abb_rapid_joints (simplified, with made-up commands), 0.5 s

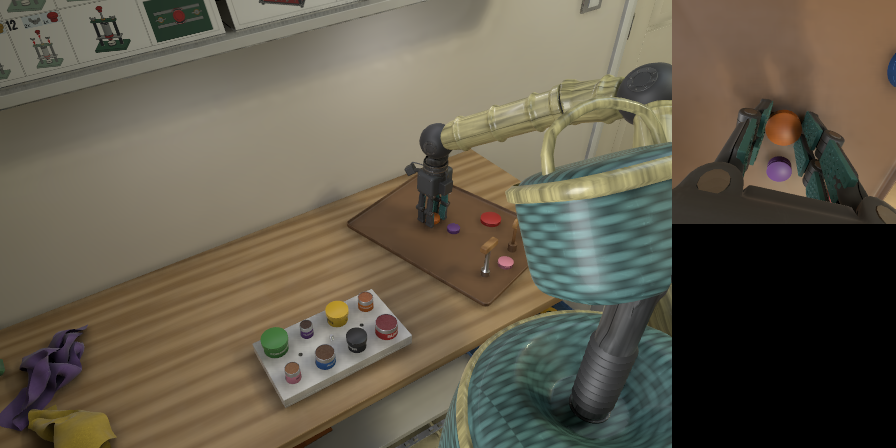R joints 121 29 38 88 -57 -60 17, 841 -222 29, 0 1 -100, 35 -94 0, 38. Torso joints 518. Camera -194 346 949, 75 -21 -63, -32 -94 -7
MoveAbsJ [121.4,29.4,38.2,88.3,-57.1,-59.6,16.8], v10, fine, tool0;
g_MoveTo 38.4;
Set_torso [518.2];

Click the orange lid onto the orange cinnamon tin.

MoveAbsJ [127.3,27.6,39.7,96.1,-56.3,-60.6,24.2], v200, fine, tool0;
g_MoveTo 29.0;
